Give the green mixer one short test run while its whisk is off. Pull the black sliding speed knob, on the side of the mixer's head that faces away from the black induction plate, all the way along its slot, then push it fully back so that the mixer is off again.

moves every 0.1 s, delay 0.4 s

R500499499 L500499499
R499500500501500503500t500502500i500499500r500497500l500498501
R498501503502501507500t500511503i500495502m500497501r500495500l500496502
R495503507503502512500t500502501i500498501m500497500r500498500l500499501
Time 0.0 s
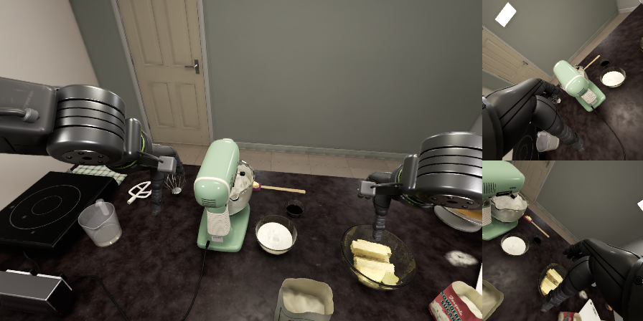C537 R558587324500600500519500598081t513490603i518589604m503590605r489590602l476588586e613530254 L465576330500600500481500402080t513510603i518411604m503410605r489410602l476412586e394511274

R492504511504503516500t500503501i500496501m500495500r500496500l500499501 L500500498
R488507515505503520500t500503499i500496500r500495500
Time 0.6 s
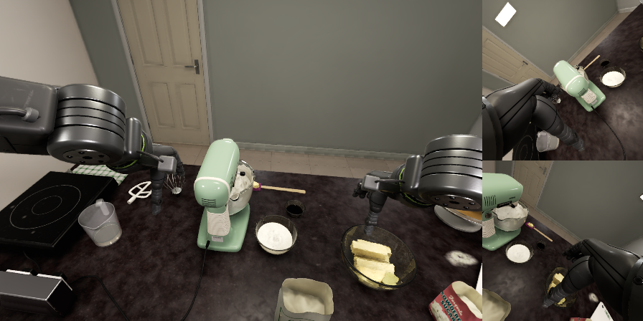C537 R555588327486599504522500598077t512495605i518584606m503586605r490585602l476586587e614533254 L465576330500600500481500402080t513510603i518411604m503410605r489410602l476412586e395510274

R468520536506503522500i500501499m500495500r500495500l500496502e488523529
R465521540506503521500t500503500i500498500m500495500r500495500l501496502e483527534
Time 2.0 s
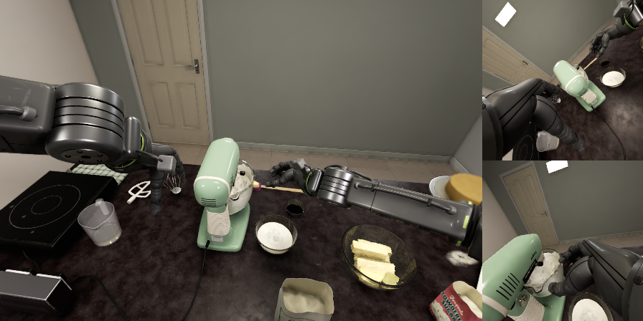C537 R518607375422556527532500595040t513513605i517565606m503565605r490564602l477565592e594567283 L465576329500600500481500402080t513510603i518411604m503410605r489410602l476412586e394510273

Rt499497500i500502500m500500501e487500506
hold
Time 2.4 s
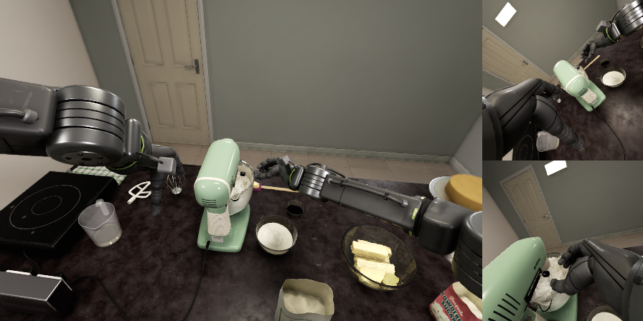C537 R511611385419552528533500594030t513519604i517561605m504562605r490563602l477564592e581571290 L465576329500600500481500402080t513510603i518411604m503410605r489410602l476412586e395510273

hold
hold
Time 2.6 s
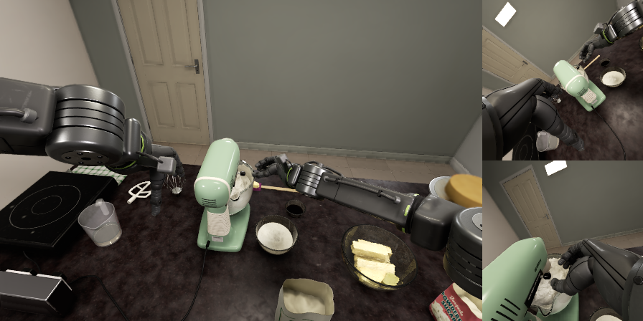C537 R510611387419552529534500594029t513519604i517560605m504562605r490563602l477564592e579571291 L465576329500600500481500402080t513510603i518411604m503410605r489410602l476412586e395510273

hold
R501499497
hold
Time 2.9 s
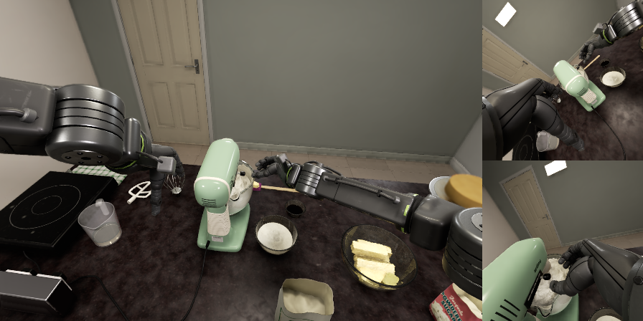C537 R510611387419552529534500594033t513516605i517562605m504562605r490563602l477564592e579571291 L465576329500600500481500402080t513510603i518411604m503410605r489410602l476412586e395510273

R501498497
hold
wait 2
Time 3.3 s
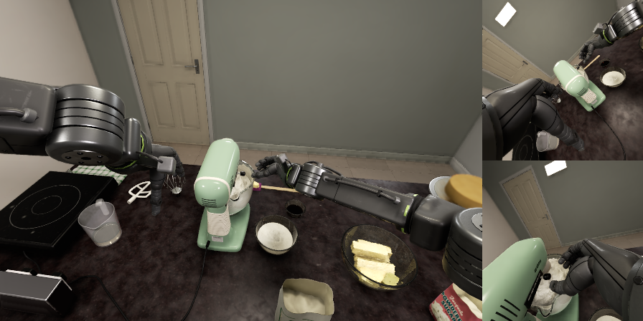C537 R510611387419552529534500594033t513516605i517562605m504562605r490563602l477564592e579571291 L465576329500600500481500402080t513510603i518411604m503410605r489410602l476412586e395510273

R493505502t500501500r500498500l500498500
R486510505t500506499i500498500m500499500r500495500l500496500
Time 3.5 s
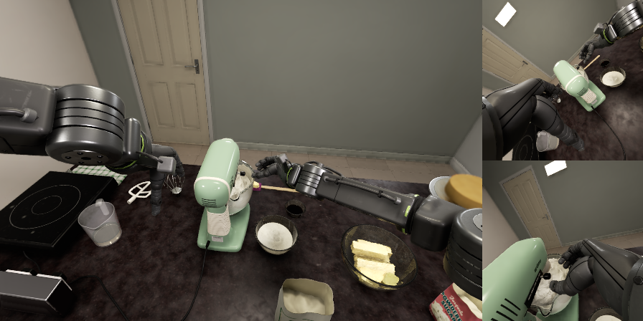C537 R510611386419552529534500594033t513516605i517562605m504562605r490563602l477564592e579571291 L465576329500600500481500402080t513510603i518411604m503410605r489410602l476412586e395510273

R480514508500499500500t500503500m500498500r500498500l500500499
R478514509t500505500i500495500m500496500r500495500l500496500
R479512508i500495500m500496500r500495500l500496500
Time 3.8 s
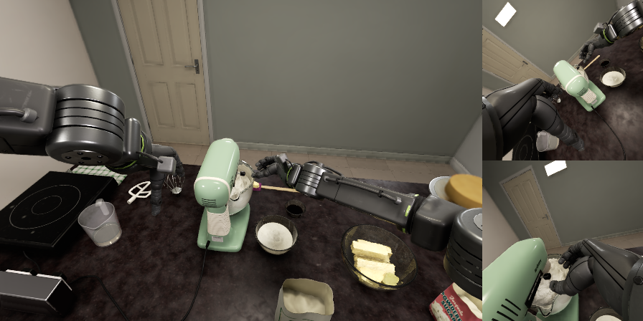C537 R510611386419552529534500594033t513516605i517562605m504562605r490563602l477564592e579571291 L465576329500600500481500402080t513510603i518411604m503410605r489410602l476412586e395510273

R483510507t500504500i500495500m500496500r500495500l500495500
R488508504t500504500i500495500m500496500r500495500l500495500
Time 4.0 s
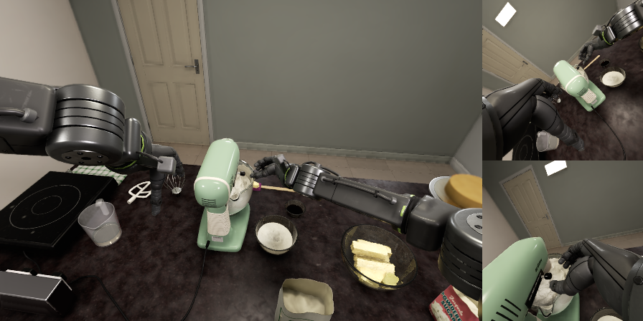C537 R508612387419552529534500594032t513518604i517562605m504562605r490561602l477563592e576572292 L465576329500600500481500402080t513510603i518411604m503410605r489410602l476412586e394510274

R492505502t500504500i500495500m500496500r500495500l500495500
R495503500t500504500i500495500m500496500r500495500l500495500
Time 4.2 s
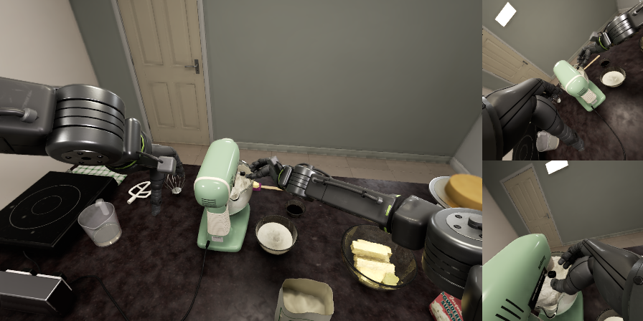C537 R505615389419552528533500594027t513520604i517560605m504560605r490559602l477562592e571573294 L465576329500600500481500402080t513510603i518411604m503410605r489410602l476412586e395510273

R497502499t500504500i500495500m500496500r500495500l500495500
Rt500504500i500495500m500496500r500495500l500494500
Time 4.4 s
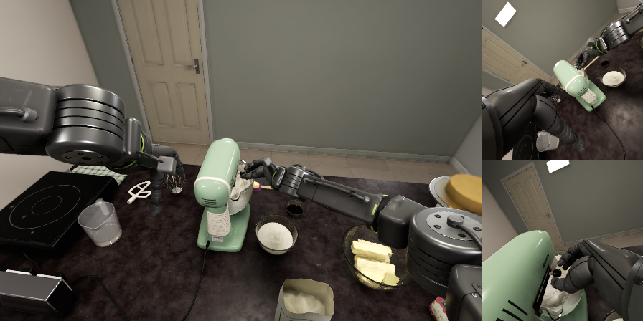C537 R501617391419552528533500595022t513522604i517557605m504558605r490555602l477558592e567574295 L465576329500600500481500402080t513510603i518411604m503410605r489410602l476412586e395510273

Rt500504500i500495500m500496500r500495500l500495500
Rt500504500i500495500m500495500r500495500l500494500
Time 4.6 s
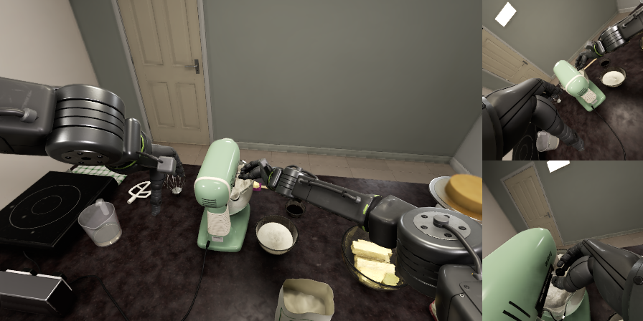C537 R500618392419552528533500594017t513525604i517554605m504555605r490553602l477555592e564574295 L465576329500600500481500402080t513510603i518411604m503410605r489410602l476412586e395510273

Rt500501500i500499500m500495500r500495500l500495500
Rt500499500m500495500
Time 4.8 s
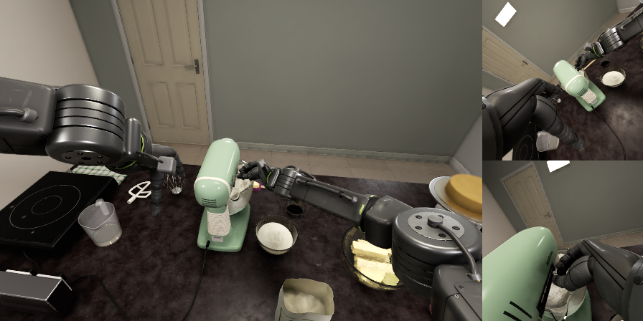C537 R499619392419552528533500594012t513527604i517551605m504553605r490550602l477552592e563575295 L465576329500600500481500402080t513510603i518411604m503410605r489410602l476412586e395510273

Rm500495500
Rt500504499i500496499m500500499r500498500l501498500
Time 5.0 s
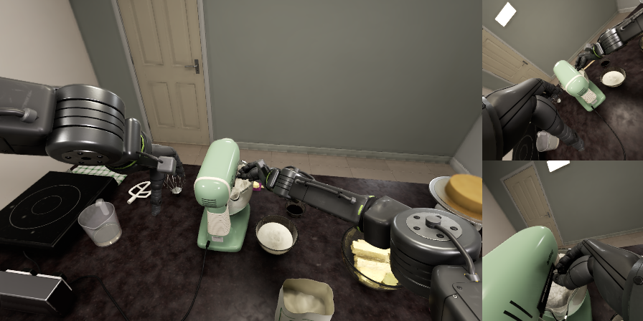C537 R499619392419552528533500594008t513529605i517548606m504550605r490547602l476549592e562575295 L465576329500600500481500402080t513510603i518411604m503410605r489410602l476412586e395510273

Rt500510497i500493498m500500499
Rt501513496i500492497m500499499
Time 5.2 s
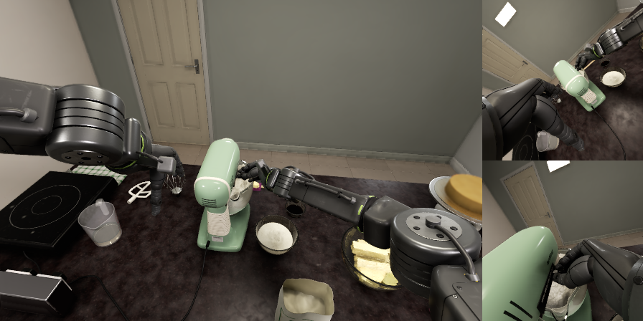C537 R499619392419552528533500594006t513529605i518548606m504547605r490544603l476545592e562575295 L465576329500600500481500402080t513510603i518411604m503410605r489410602l476412586e395510273

Rt501514496i499491497m500498499
Rt501513496m500497499
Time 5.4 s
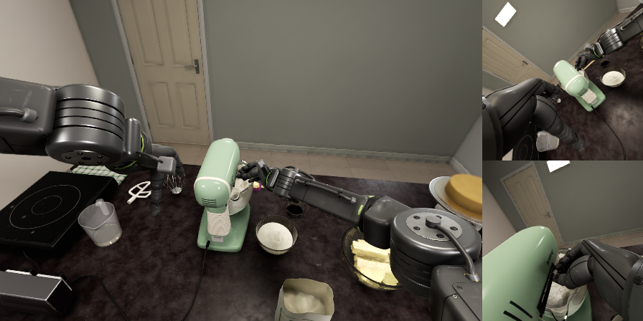C537 R499619392419552528533500594006t513528605i518548606m504545605r490542602l476544592e562575295 L465576329500600500481500402080t513510603i518411604m503410605r489410602l476412586e395510273

Ri499491497
Rt502513495m500497499
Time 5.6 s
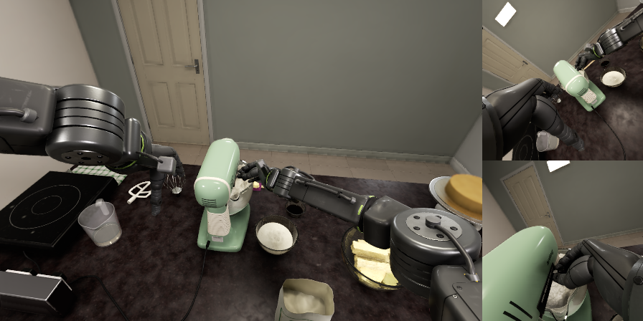C537 R499619392419552528533500594003t513531604i518547606m504545605r490541603l477543592e563575295 L465576329500600500481500402080t513510603i518411604m503410605r489410602l476412586e395510273

Rt502515494i499489496
Rt502517493i499488495m500497498
R502499495t502518492
R502499492
R501499487t503517493
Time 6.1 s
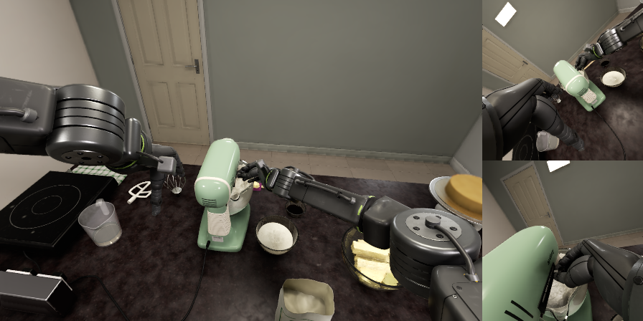C537 R499619392419552528533500594000t513532604i518546606m503543604r490541603l477542592e563575295 L465576329500600500481500402080t513510603i518411604m503410605r489410602l476412586e395510273

R501498482i499486494r500499500l500499500
R501498477
R501497473t501511495i499484494m501496499 L502498496
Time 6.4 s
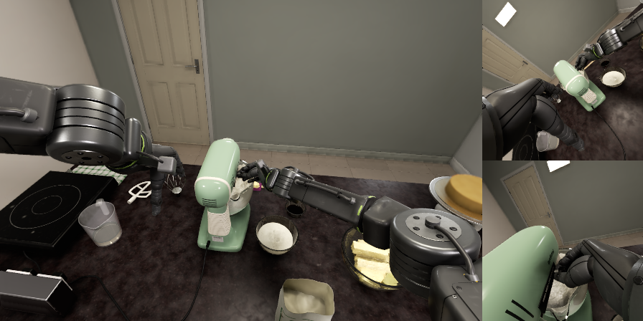C537 R499619392419552528533500594000t512533604i517546606m503543604r490541603l477542592e563575295 L465576329500600500481500402080t513510603i518411604m503410605r489410602l476412586e395510273

R501497472i499483494
R501497473
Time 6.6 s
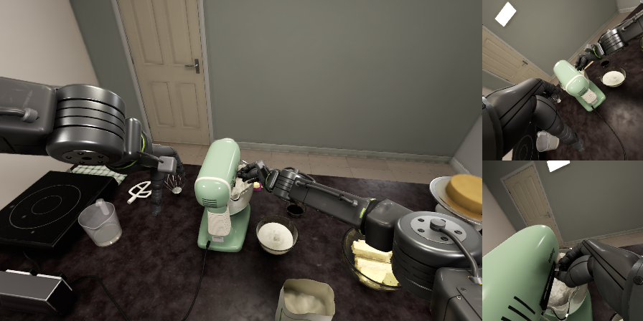C537 R498619391419552528533500594000t513536603i518548606m503543604r490541603l477542592e565577294 L465576329500600500481500402080t513510603i518411604m503410605r489410602l476412586e395510273

R500497476
R501496480
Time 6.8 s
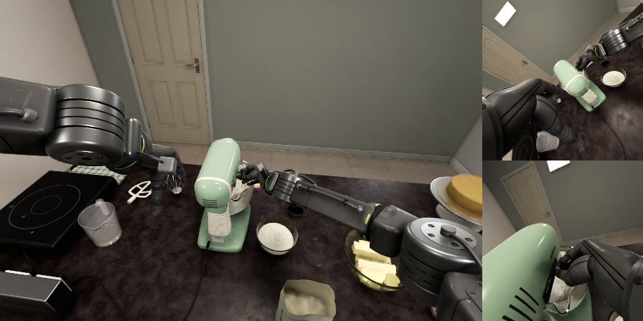C537 R498619387419552528533500594000t513538602i518550606m503543604r490540603l477542592e568579292 L465576329500600500481500402080t513510603i518411604m503410605r489410602l476412586e396510272

R501496484i495482493m500497498
R502496489
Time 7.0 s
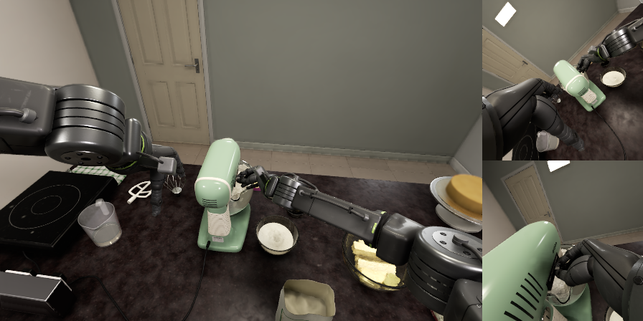C537 R498619384420552528533500594000t513538603i520550607m504543604r490540603l477541592e571582291 L465576329500600500481500402080t513510603i518411604m503410605r489410602l476412586e395510272

hold
hold
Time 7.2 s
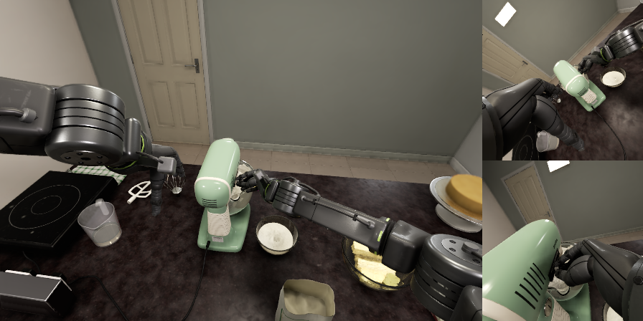C537 R497619380420552528533500594000t513537603i522550607m504543604r490540603l477541592e574584289 L465576329500600500481500402080t513510603i518411604m503410605r489410602l476412586e395510272

R501496492501499501500
hold
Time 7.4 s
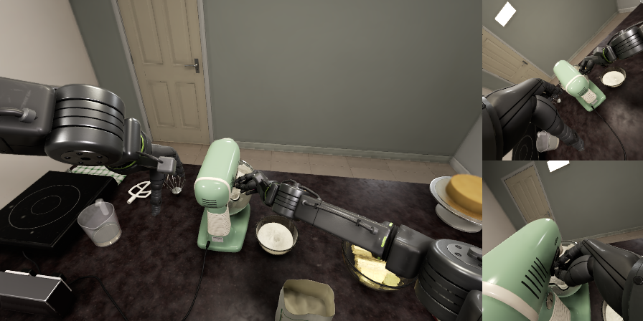C537 R497619378420552529534500594000t513537603i523550607m504543605r490540603l477541592e575585288 L465576329500600500481500402080t513510603i518411604m503410605r489410602l476412586e395510272

hold
Rt501511495i493480491
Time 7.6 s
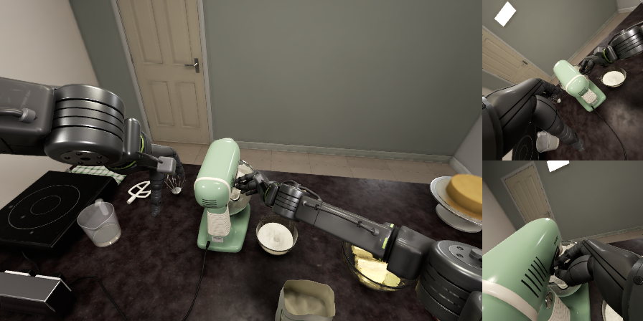C537 R497619377420552528534500594000t514537603i524550607m504543604r490540603l477541592e575585287 L465576329500600499481500402080t513510603i518411604m503410605r489410602l476412586e395510271

R501495493
R502495496
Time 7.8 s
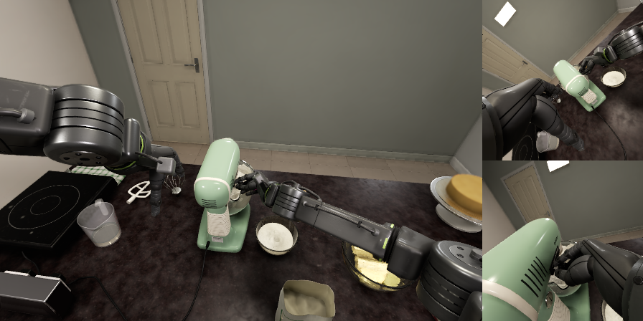C537 R497619377420552528534500594000t514538603i524550607m504543604r490540603l477541592e575585287 L465576328500600500481500402080t513510603i518411604m503410605r489410602l476412586e395510271

R502495500t502511495i492479491e496492504
R503496505
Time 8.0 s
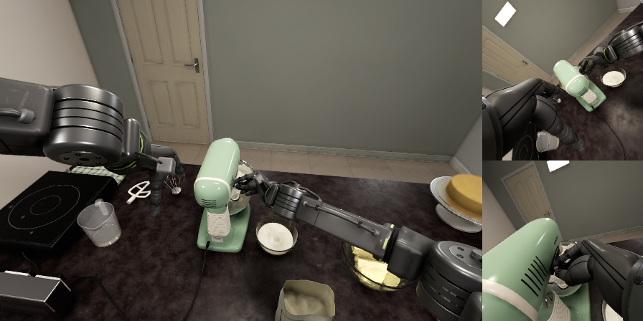C537 R497619377419552528533501594000t514538603i524551607m504543604r490540603l477541592e575585287 L465576328500600500481500402080t513510603i518411604m503410605r489410602l476412586e395510271

R503496510
R505497515t503514494
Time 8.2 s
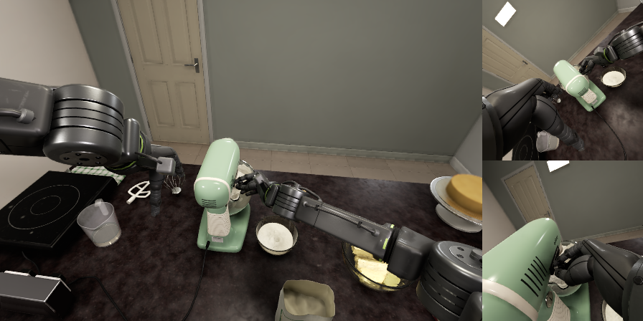C537 R497619377419552528533501594000t514538603i524551607m504543604r490540603l477541592e575585287 L465576328500600500481500402080t513510603i518411604m503410605r489410602l476412586e395510271

R506497520t504517492i495484493m500501500
R506498523500500500500t504519492i496489495m500502501
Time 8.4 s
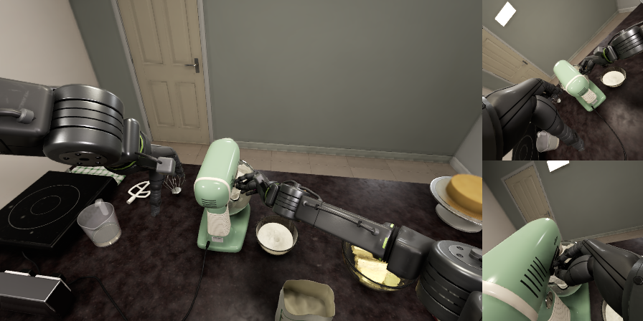C537 R497619378419552528533501594000t514537603i524549607m504542604r490540603l477541592e575585288 L465576329500600500481500402080t513510603i518411604m503410605r489410602l476412586e395510272

R506498523
R505499521
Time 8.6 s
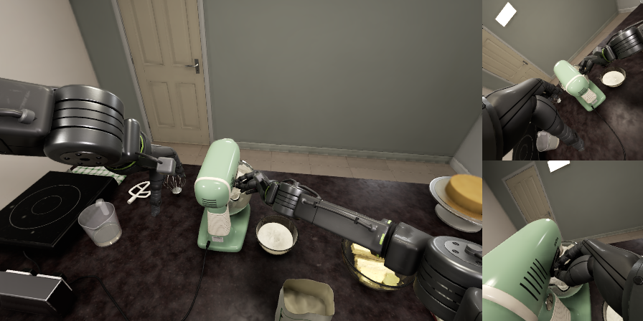C537 R497619380419552528533500594000t514534604i521546606m504540603r490540603l477541592e574584290 L465576329500600500481500402080t513510603i518411604m503410605r489410602l476412586e395510273

R506499519t505522491i499493497
R507499517t506521491i501496498m500499499 L502499498
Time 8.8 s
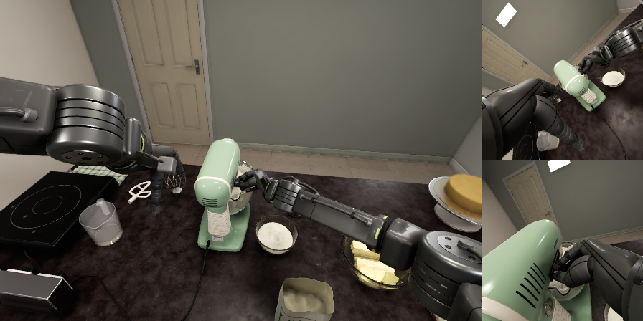C536 R497619384419551528533500595000t513532604i521543605m504540603r490540603l477541592e571582292 L465576330500600500481500402080t513510603i518411604m503410605r489410602l476412586e395510274

R507497514
R507496509t504519492i501495498
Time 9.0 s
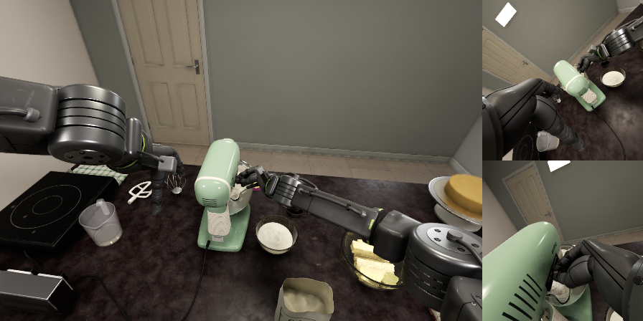C536 R498619387419551527532501595000t513531604i517543605m504542603r490540603l477541592e568579294 L465576330500600500481500402080t513510603i518411604m503410605r489410602l476412586e395510274

Ri500493497
R506495502i500495498
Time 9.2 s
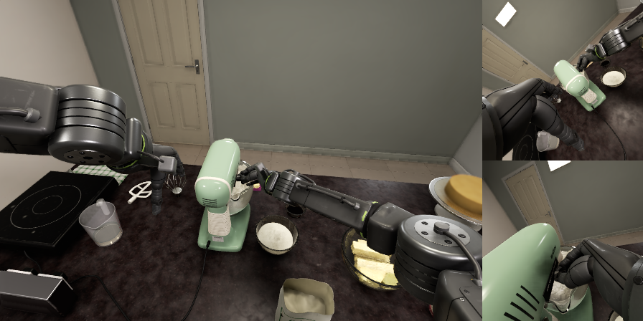C536 R498619390419551527532501595000t513532604i515542604m504542604r490540603l477541592e564577295 L465576330500600500481500402080t513510603i518411604m503410605r489410602l476412586e396510274

hold
Rt505521491i500496499
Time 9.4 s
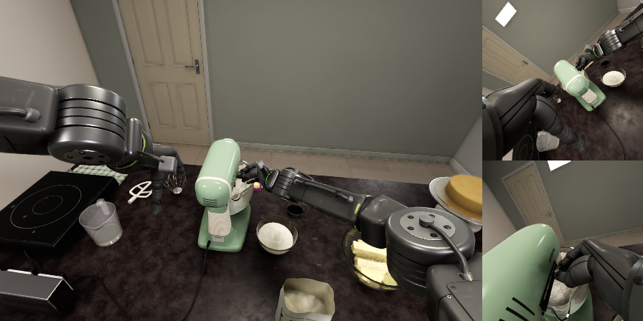C537 R498620393419552527532501595000t514534604i517543605m504541603r490540603l477541592e561574296 L465576330500600500481500402080t513510603i518411604m503410605r489410602l476412586e396510274

Ri500497499
R506497498t502512496i500498499
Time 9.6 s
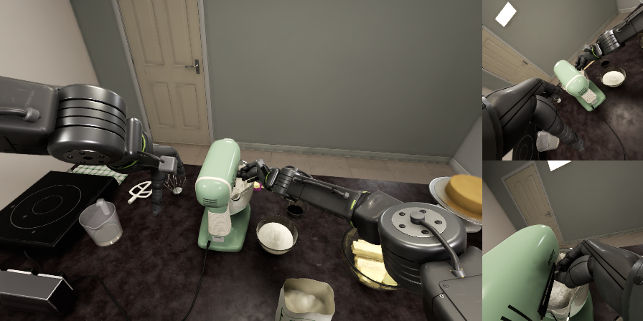C536 R498620394419552527532500595000t513531604i517541604m504541603r490540603l477541592e559573297 L465576330500600500481500402080t513510603i518411604m503410605r489410602l476412586e396510274

R505498494t500501500i500500499
R506497493t500500499i500501500m500501500r500501500l500501500
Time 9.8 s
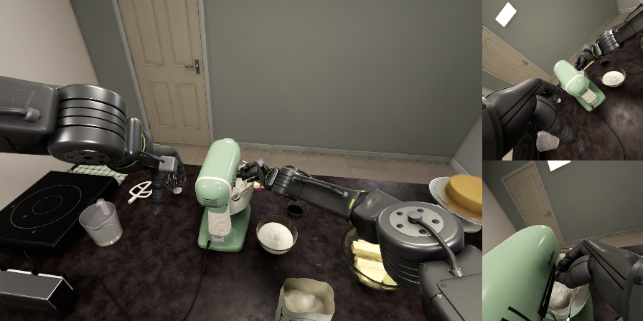C536 R498620394419552527532500595000t512531605i517541604m504541603r490540603l477541592e559573297 L465576330500600500481500402080t513510603i518411604m503410605r489410602l476412586e396510274

R506496493t500499500i500501500m500502500r500502500l500502500
R507494493t500501499m500501500r500501500l500501500
